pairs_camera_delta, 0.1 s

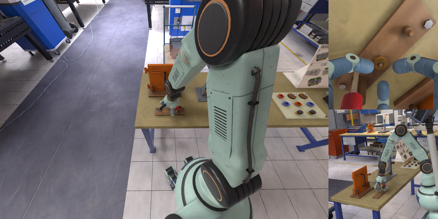R 38 -7 744, -4 40 92, -20 -90 39, 30, tips 0 -23 133, 20 11 133, -20 11 132. Base. Camera 658, 0 -55 -84

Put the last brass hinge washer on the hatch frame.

position x=+0 y=+9 z=+11 rotation rx=-0.6 ry=+0.0 rz=+0.0 thumb thumb_x=+0 thumb_y=+0 thumb_z=+0 index index_x=+0 index_y=+0 index_z=+0 middle middle_x=+0 middle_y=+0 middle_z=+0
